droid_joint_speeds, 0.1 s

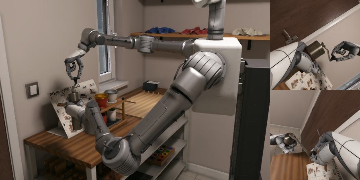R joints 81 44 -61 89 79 -66 23, 751 -70 1259, -7 1 -100, 77 64 -4, 7, tips 16 35 133, 17 67 135, 7 48 68, -11 47 60. L joints 34 32 -41 100 139 18 -5, 712 -4 1162, 33 -93 16, -93 -35 -10, 0, tips 18 -41 121, 22 -46 100, 6 -33 91, -9 -28 80. Torso joints 894. Base. Camera 36 1105 1564, 30 -91 -27, -95 -31 -1

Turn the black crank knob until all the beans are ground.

[-0.01, 0.02, 0.01, 0.03, 0.00, 0.00, 0.00, 1.00, 0.000, 0.000, 0.000, 0.000, 0.000, 0.000, 0.000, 0.000, 0.000, 0.000, 0.000, 0.000, 0.01, 0.00, -0.02, 0.01, 0.01, 0.02, -0.02, 1.00, -0.005, 0.009, 0.014, 0.000, 0.000, 0.000, 0.000, 0.000, 0.000, 0.000, 0.000, 0.000, 0.000, 0.000, 0.000, 0.00]
